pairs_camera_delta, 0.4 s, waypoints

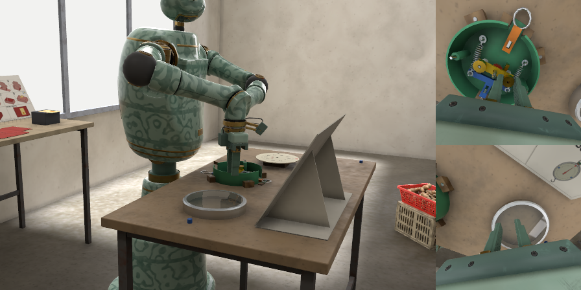R 45 75 1359, -3 98 21, 31 21 -93, 27. L 58 78 1609, -2 98 20, -17 20 -97, 22. Base. Camera 458, 2 -98 -21

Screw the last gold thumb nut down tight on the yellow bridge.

R: position x=+0 y=+0 z=+0 rotation rx=+0.0 ry=-0.5 rz=-0.1 | L: position x=+0 y=+2 z=+0 rotation rx=+0.0 ry=+0.0 rz=+0.0 grip=-6 | base forward=+0 left=+0 turn_left=+0.0
